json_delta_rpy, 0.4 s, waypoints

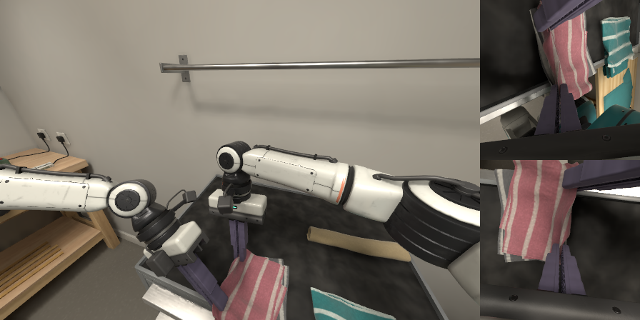R 401 88 993, -19 -10 -98, 8 99 -11, 4. L 292 104 1006, -13 -62 -77, -6 -77 63, 3. Base. Head 15 28. Camera 158 24 1399, 85 23 -47, 26 -97 0

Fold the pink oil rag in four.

{"right": {"position": {"x": -0.4, "y": -4.6, "z": 15.7}, "rotation": {"roll": 1.6, "pitch": -0.8, "yaw": 0.2}}, "left": {"position": {"x": -0.8, "y": -3.8, "z": 15.7}, "rotation": {"roll": 5.0, "pitch": -0.6, "yaw": 0.0}}, "base": {"forward": 0.0, "left": -0.1, "turn_left": 0.0}}
